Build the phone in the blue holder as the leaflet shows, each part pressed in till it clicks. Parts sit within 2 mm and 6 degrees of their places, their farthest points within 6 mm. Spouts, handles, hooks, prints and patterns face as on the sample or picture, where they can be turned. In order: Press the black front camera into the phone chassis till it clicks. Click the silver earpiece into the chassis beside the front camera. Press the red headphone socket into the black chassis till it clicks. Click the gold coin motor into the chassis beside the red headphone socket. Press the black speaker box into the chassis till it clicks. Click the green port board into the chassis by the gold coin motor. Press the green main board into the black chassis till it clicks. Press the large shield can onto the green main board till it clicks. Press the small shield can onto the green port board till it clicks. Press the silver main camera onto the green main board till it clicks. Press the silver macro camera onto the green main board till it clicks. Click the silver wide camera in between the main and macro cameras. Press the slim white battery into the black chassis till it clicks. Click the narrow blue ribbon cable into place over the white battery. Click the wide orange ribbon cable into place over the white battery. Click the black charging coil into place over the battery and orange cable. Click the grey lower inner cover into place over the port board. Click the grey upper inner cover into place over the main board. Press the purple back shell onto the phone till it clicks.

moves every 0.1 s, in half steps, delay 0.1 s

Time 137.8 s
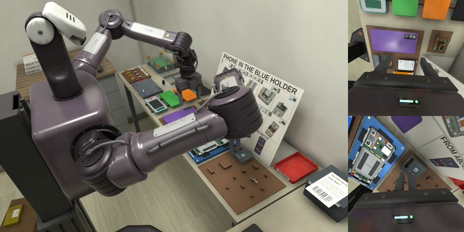C536 R540670422500600500595500470010e522576351 L501659499500600500589500546081e430565507

R528506406
R527508410
R522508427e495502452
R515504449
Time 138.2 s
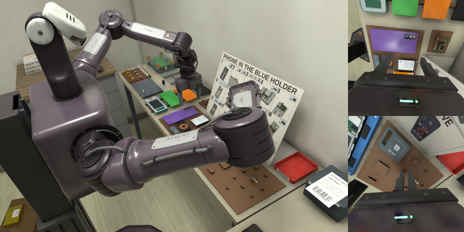C536 R546671404500600500595500469010e522578338 L502659499500600500589500546081e431565507

R508502469
R503502486
R500500494
hold
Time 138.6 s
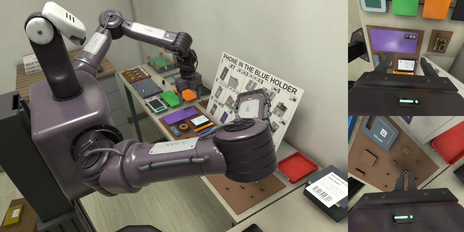C536 R549672396500600500595500470010e521578332 L502659499500600500589500546081e431565507

hold
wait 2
R496498502
hold
hold
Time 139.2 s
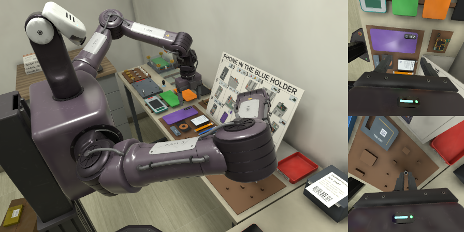C536 R548672397500600500595500469010e521577332 L502659499500600500589500546081e431565507

R498500500
hold
R498498500
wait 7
R498508496
R498516496
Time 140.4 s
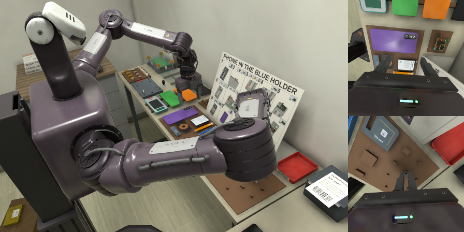C536 R548672397500600500595500469010e521578332 L502659499500600500589500546081e431565507

R498516496
R500510498
R498508500
R498504500
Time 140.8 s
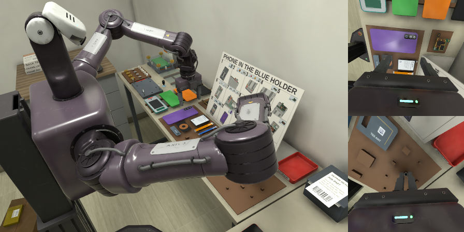C536 R549676396500600500595500469010e522579332 L502659499500600500589500546081e431565507

hold
R498500498500502500497
hold
hold
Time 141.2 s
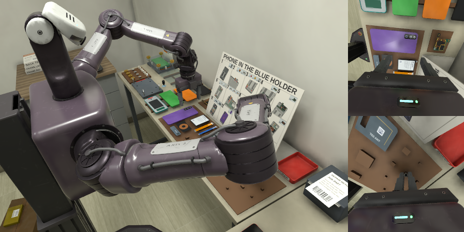C536 R549676396500600500595500469010e522579332 L502659499500600500589500546081e431565507

hold
hold
hold
hold
R498500500500500500497
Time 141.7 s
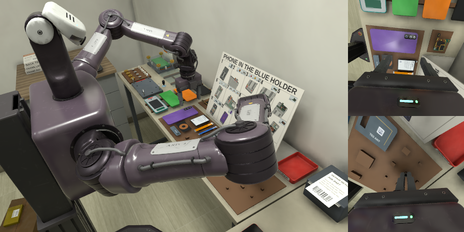C536 R548676396500600500595500469007e522579332 L502659499500600500589500546081e431565507

hold
hold
R498488498500498500507
R496478502
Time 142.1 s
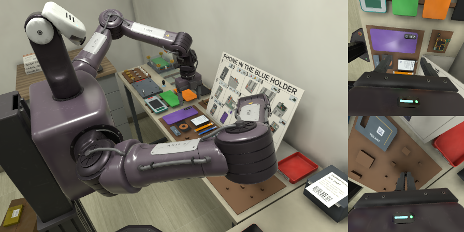C536 R548676396500600500595500469006e522579332 L502659499500600500589500546081e431565507

R491478519500500500500
R484486539
R476488564e506490560
R471488580
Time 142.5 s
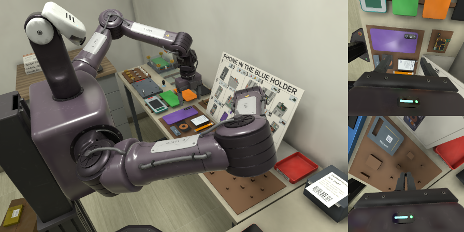C536 R546672402500600500595500469006e522578335 L502659499500600500589500546081e431565507

R467490588
R467492588
R467494586
R467496586e491506585
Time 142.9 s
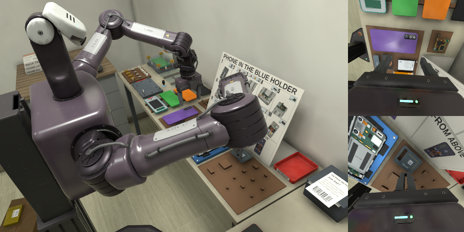C536 R540670422500600499595500469007e523577352 L502659499500600500589500546081e431565507

R467500586e485506587
R467502586e479508587
R467506586
R469508582
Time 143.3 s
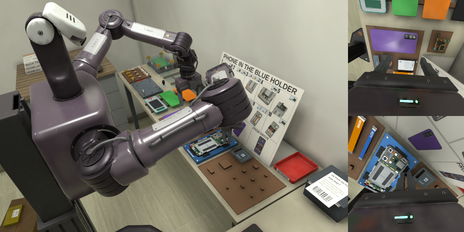C536 R532671444500600499595500469007e518579374 L501659499500600500589500546081e431565507

R474506566
R481504547
R489502525
R495502510
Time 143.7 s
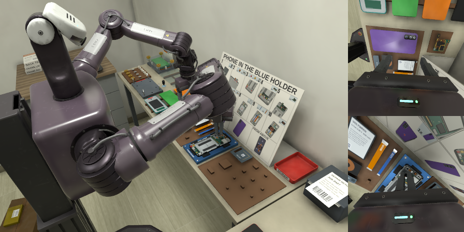C536 R528672455500600499595500469007e514581384 L501659500500600500589500546081e430565507

hold
hold
R500498496
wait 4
R500498494
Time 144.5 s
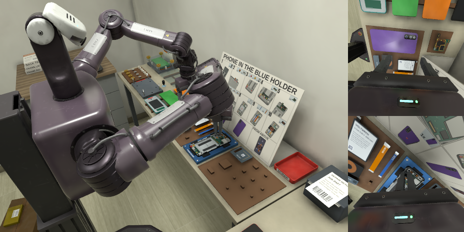C536 R528673456500600500595500469007e513582386 L501659499500600500589500546081e431565507

hold
hold
hold
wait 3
R498504496
